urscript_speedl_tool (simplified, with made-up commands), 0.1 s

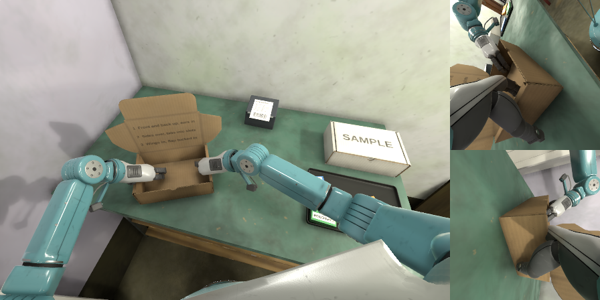R -59 593 398, -17 78 61, -98 -5 -20, 7, tips 12 34 124, 21 56 123, 4 56 125. L -261 591 346, -21 89 40, -96 -11 -26, 81, tips 15 1 124, 20 -97 125, 4 -94 126. Base. Head -15 52. Camera 615, 0 79 62, 100 0 0

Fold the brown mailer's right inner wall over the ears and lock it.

right: speedl(in_tool([-0.023, -0.003, -0.022, 0.12, -0.02, 0.00]), a=5)
right: rq_move(230)
right: set_thumb([0.000, -0.013, 0.002])
right: set_index([0.000, 0.018, 0.005])
right: set_middle([-0.001, 0.009, 0.002])
left: speedl(in_tool([0.000, 0.000, 0.000, 0.00, 0.00, 0.00]), a=5)
left: rq_move(44)
left: set_thumb([0.000, 0.000, 0.000])
left: set_index([0.000, 0.000, 0.000])
left: set_middle([0.000, 0.000, 0.000])
set_base([0.000, 0.000, 0.00])
set_head([0.00, 0.00])
